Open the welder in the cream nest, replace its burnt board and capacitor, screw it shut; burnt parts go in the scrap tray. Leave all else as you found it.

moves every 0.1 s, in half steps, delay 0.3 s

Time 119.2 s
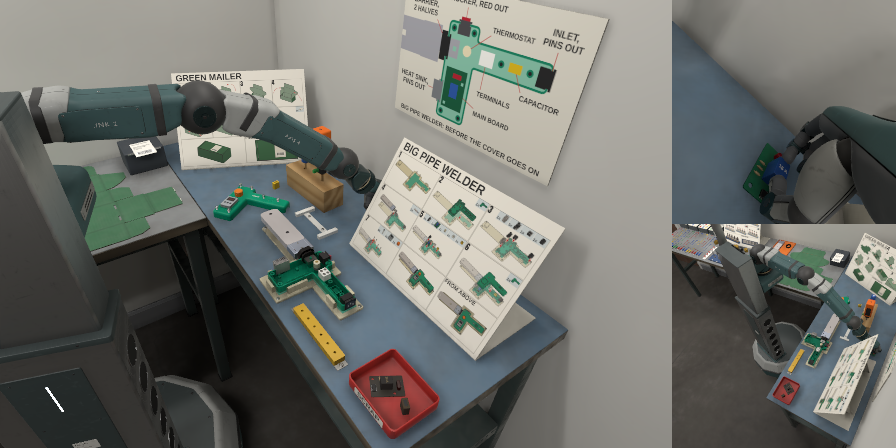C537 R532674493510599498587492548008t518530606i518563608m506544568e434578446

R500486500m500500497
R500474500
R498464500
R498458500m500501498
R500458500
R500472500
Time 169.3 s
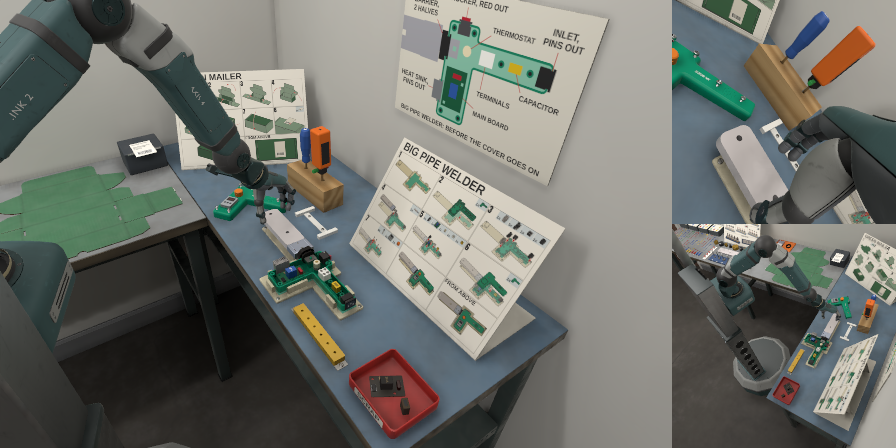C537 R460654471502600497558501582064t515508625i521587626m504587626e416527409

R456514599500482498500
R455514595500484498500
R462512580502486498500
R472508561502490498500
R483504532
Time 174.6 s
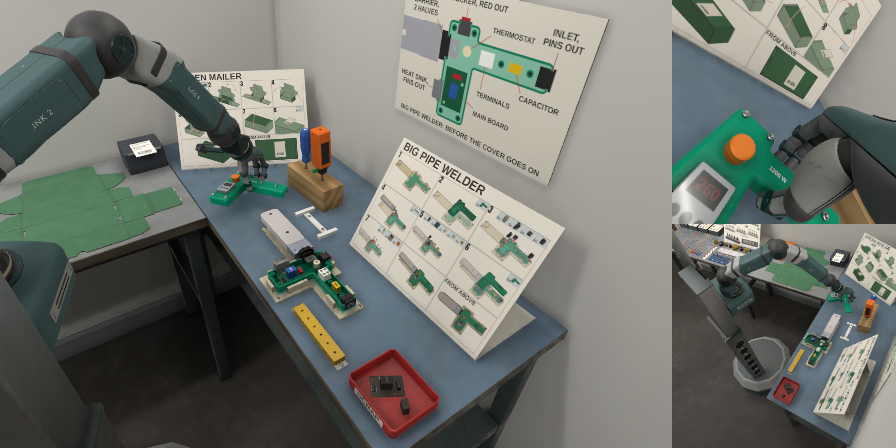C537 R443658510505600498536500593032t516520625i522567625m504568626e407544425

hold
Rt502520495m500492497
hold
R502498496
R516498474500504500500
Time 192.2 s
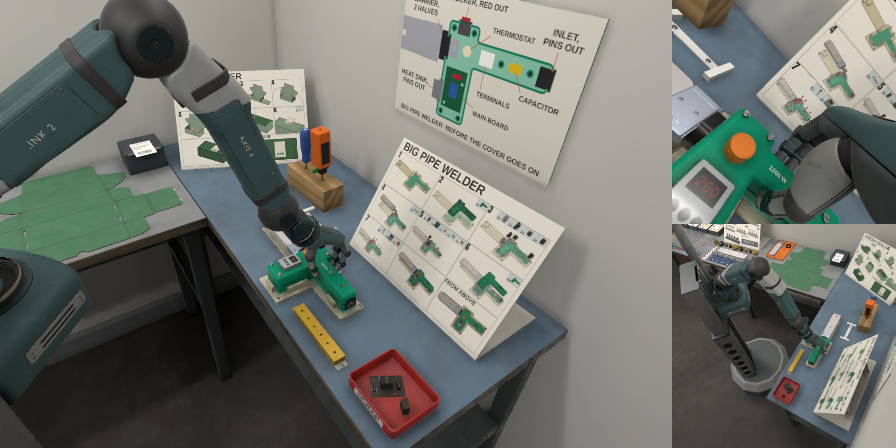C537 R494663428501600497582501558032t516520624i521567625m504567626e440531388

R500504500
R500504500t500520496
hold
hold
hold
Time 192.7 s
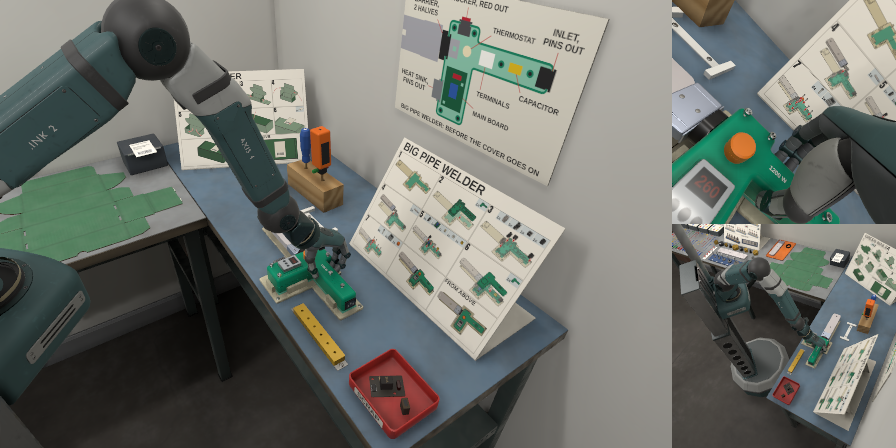C537 R494664428501600497582501558032t516520624i521567625m504567626e441532388

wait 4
R500502502t500510498i499494498m500497499
Rt500499500i500499500m500499500
Rt500498500i500502500m500502500
R500502500t500496500i500504500m500505500
Rt500491500i500513500m500512500
Rt500487500i500517500m500517500
Rt499493500i500513500
Rt499498500m500507500
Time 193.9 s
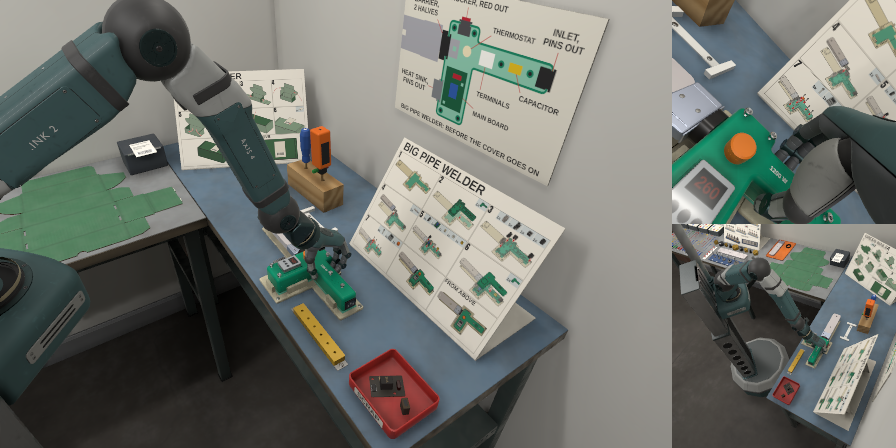C537 R494665428501600497582501558043t516514624i521573625m504573626e441532388

hold
hold
Rt500501500
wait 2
R500472500t500495500i500505500m500505500
R498442502
R496418504502500498500
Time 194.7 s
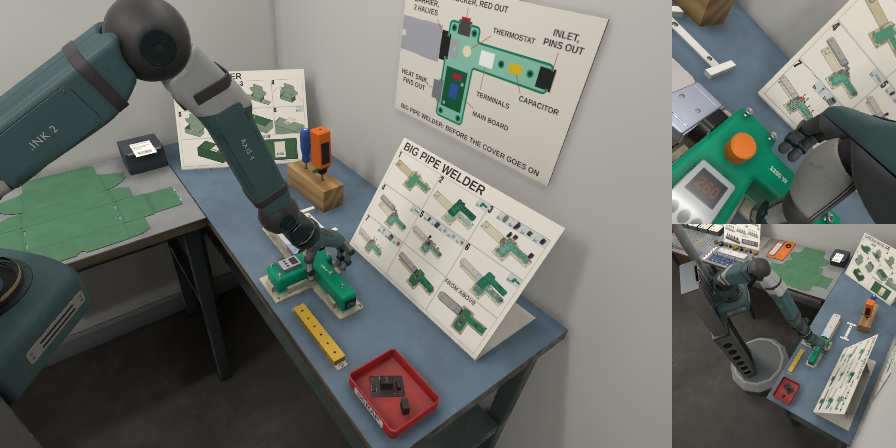C537 R494665428501600497582501558062t515508625i521585625m504586626e441532388

R495418515504498496500
R486446546509494491500
R476484579517490484500
R470508598520486480500
R470514602522484480500
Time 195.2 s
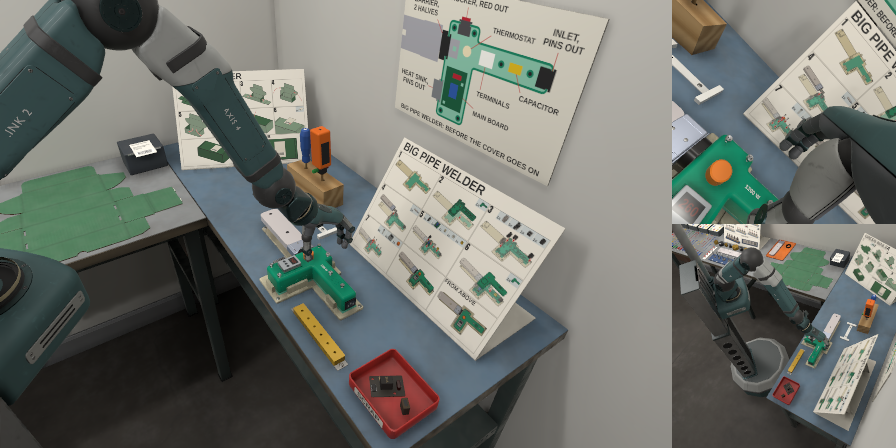C537 R494648430503600500581497558072t515503625i521590625m504590626e434522385

R470512602522484480500
R470512602524484478500
R472514601524484478500
R472516603522484478500
R472514601522484480500
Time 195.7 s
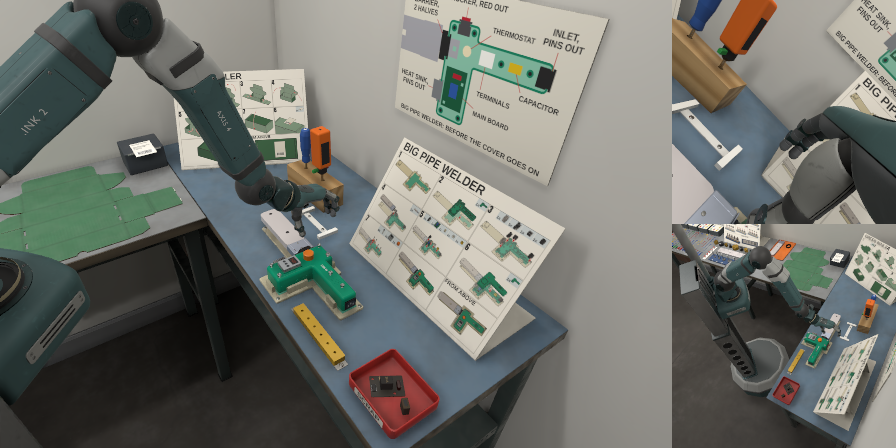C537 R487649455519596519570473566072t515503625i521590625m504590626e431527395

R474514597522484480500
R478512583518488482500
R484508562515490486500
R489504535
hold
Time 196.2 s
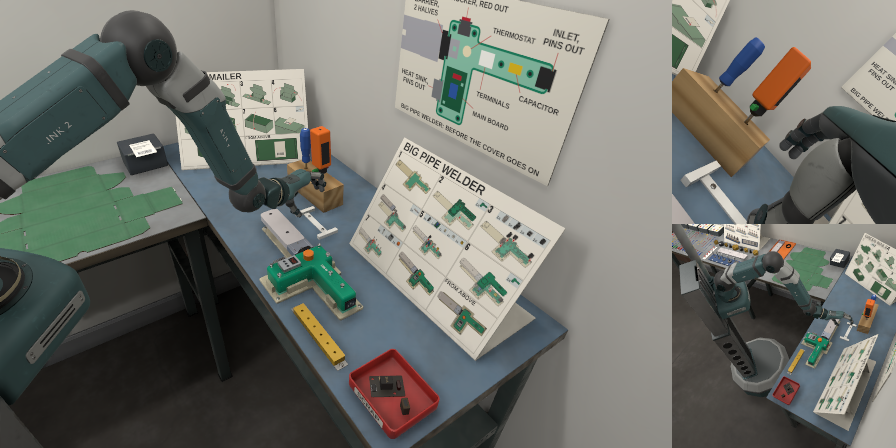C537 R481653483533585542552447567072t515503625i521590625m504590626e428544410

hold
hold
R482502522500496500500
R466504544502492500500
R463504554502490500500
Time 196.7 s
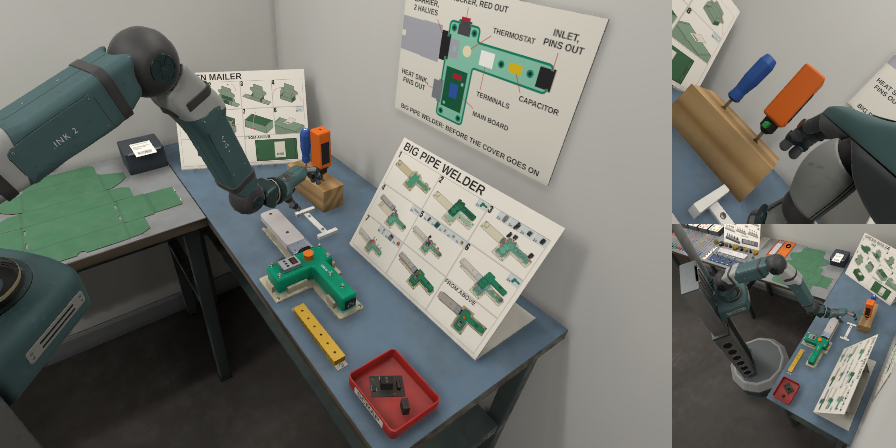C537 R480653488534582545549443566072t515503625i521590625m504590626e428547412

R471504553500492500500
R490502539500494500500
R507500525
R514498515500500500500
R513498513
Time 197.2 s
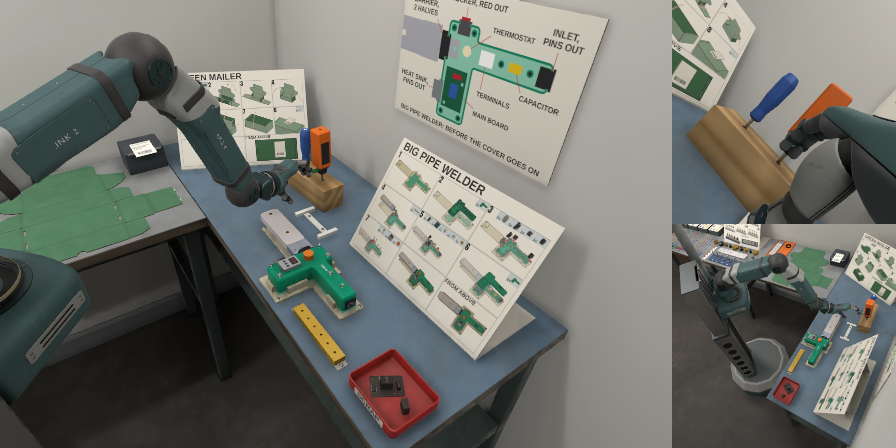C537 R473654499531582548545443569072t515503625i521590625m504590626e424550416

R513500511
R513500511
R509500507500500500500m500502500
hold
hold
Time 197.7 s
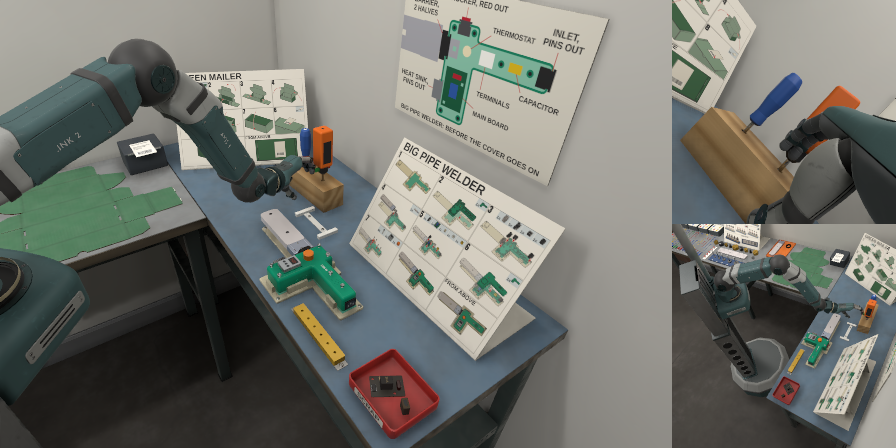C537 R476654503531582548545443569071t515503625i521590625m504589626e424552417

hold
R504500502
R504500504
hold
hold
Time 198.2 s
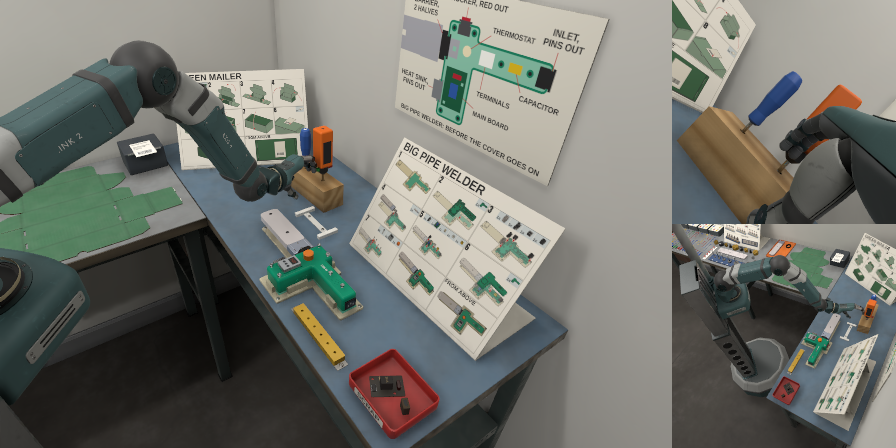C537 R477654504532582548545443569072t515503625i521590625m504590626e424553417

hold
hold
Rm499502500
hold
R502502502
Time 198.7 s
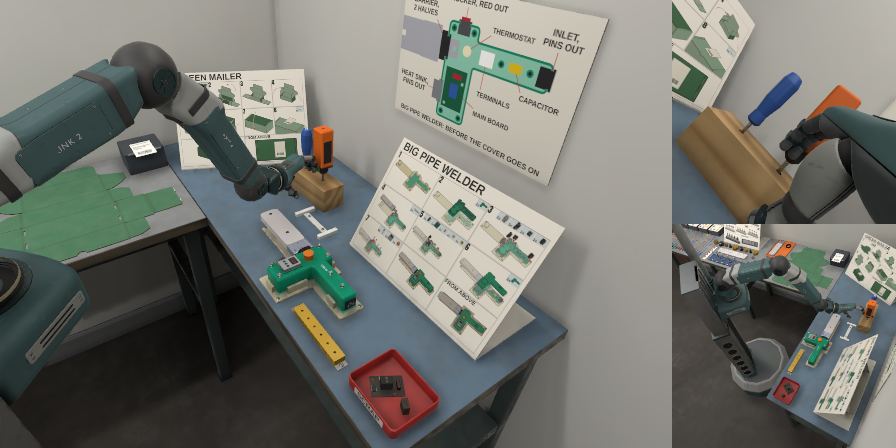C537 R477654504532582548545442568072t515503625i521590625m504589625e425553417

R504502504
hold
R504502502m500502500
hold
R502500502
hold
R500500500
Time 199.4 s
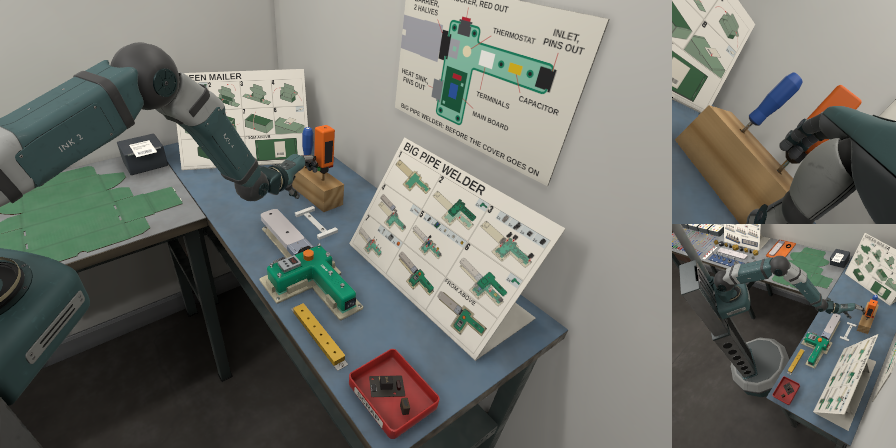C537 R478654504532582548545442568072t515503625i521590625m504590625e425554417

R493500495
R487498489
R478494482
R476480478496498502500m499500500
R476460480491498507500m500499500
R485440489483500512500
R494424499476500517500
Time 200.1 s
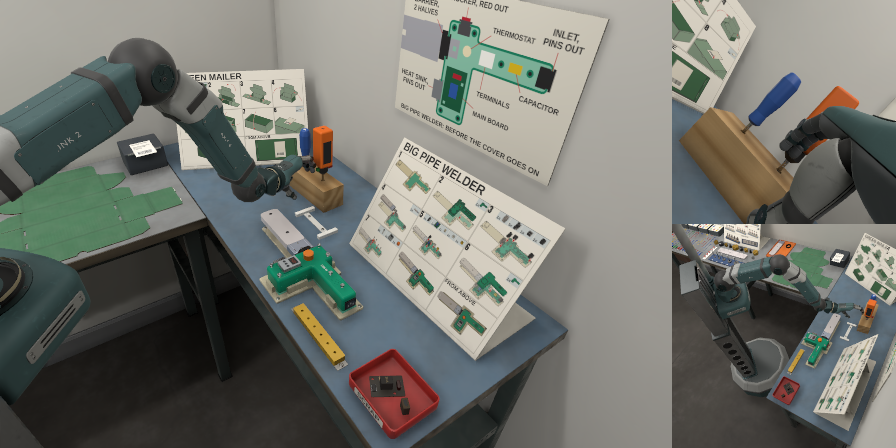C537 R475653502531582548545443569073t515503625i521590625m504592625e424551417

R500412504472500519500
R502408504470500519500
R504408504470500519500
R505408506470500519500
R516414515472500519500
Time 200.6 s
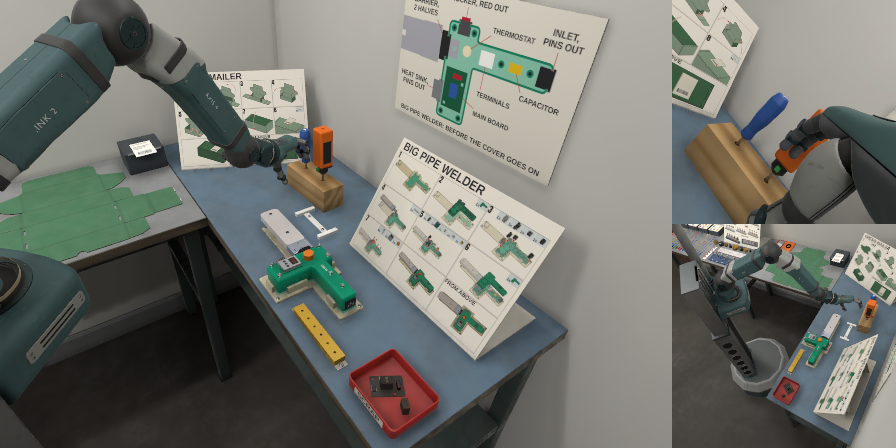C537 R471638499522591534549459577072t515503625i521590625m504591625e419533410

R531418531472502517500
R549438545477502514500
R562464558487502509500
R562486558494504505500
R553496549
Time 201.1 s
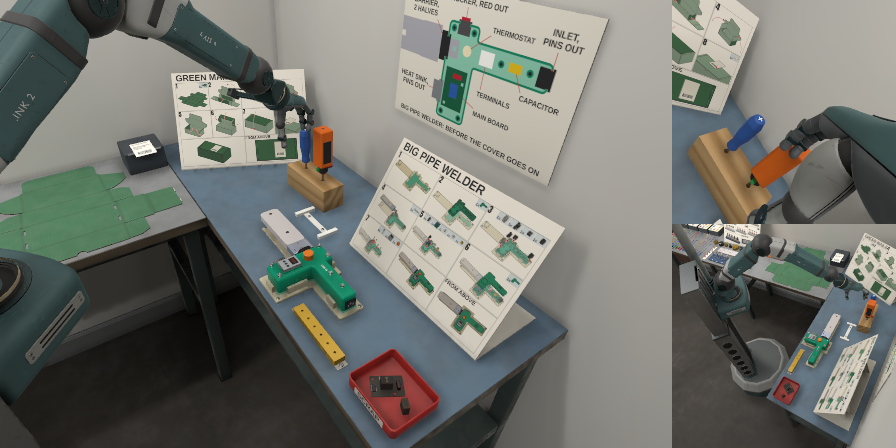C537 R474615502506599509554489583072t515503625i521590625m504591625e416525406

R535498531
R516498515
hold
hold
hold
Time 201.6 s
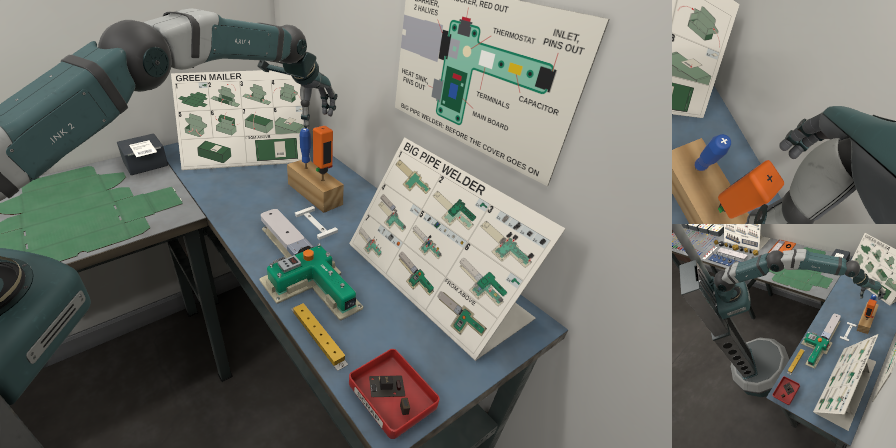C537 R488610514501600502556498583072t515503625i521590625m504591625e424546414

R504526500
R508554499
R508570499
R508570499502502500500
R508564499
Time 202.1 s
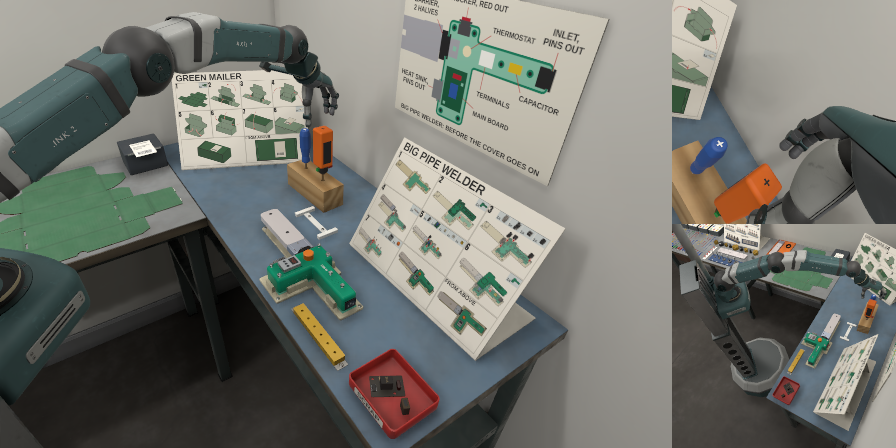C537 R488614515502600503556497583072t515503625i521590625m504591625e425550415

R508556499
R504534500
R502512500
hold
hold
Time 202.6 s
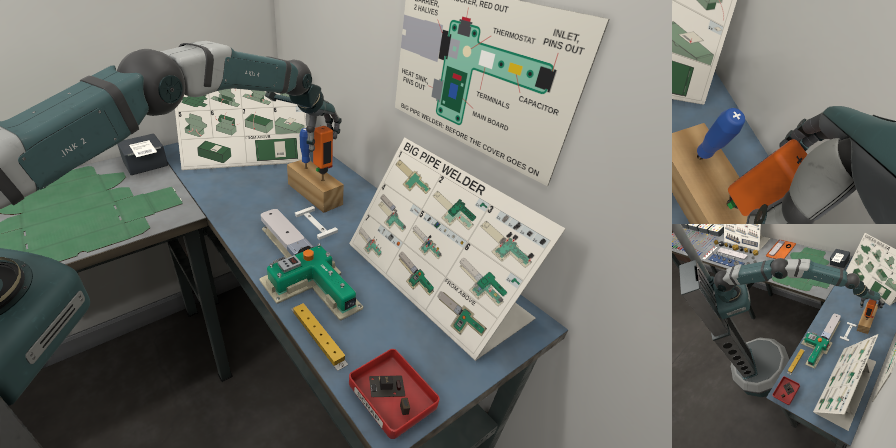C537 R490629515502600503557496582072t515503625i521590625m504591625e427557417

R500500500t500504500i500495500m500495500
hold
Rt500504500i500495500m500495500
Rt500504500i500495500m500495500
Rt500504500i500495500m500495500
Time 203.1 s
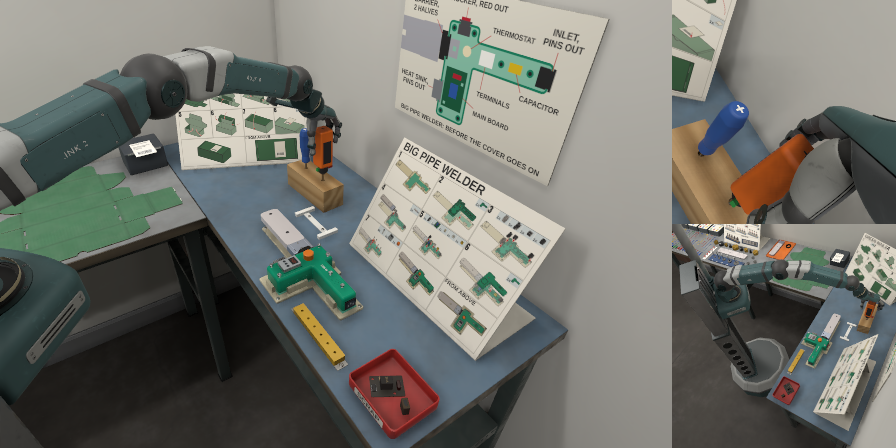C537 R490631515502600503557496582071t515504625i521589625m504590625e427557417

Rt500504500i500495500m500495500
Rt500504500i500495500m500495500
Rt500504500i500495500m500495500
Rt500504500i500495500m500495500
Rt500504500i500495500m500495500
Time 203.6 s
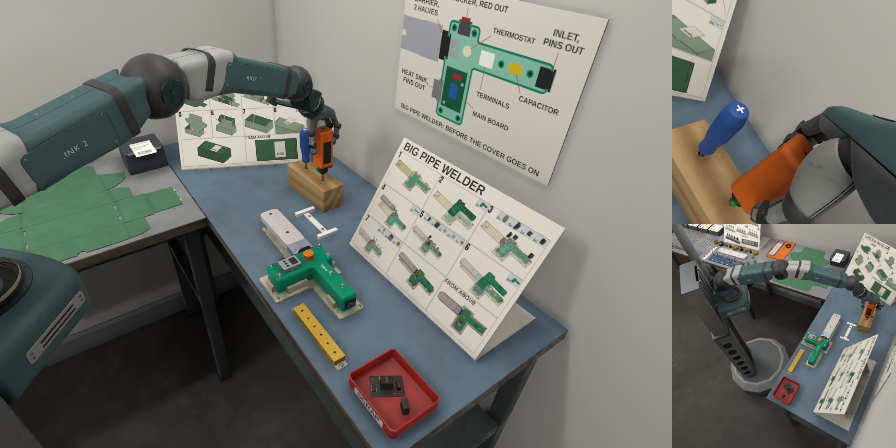C537 R490630515502600503557496582056t515510625i521581625m504582625e427557417

Rt500504500i500495500m500495500
Rt500505500i501500500m500495500
Rt500499500i500501500m500495500
Rt500499500m500495500
Rm500495500
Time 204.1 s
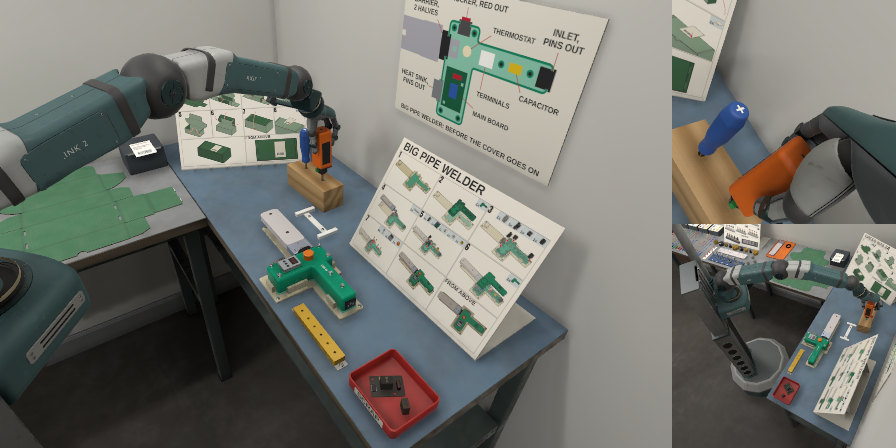C537 R490630515502600503557496582044t515515625i521575625m504574625e427557417

Rt500502500m500499500
Rt501515498i500491499m500496498
Rt502528494i500483497m500492497
Rt503536489i500478494m500488495
Rm500488495
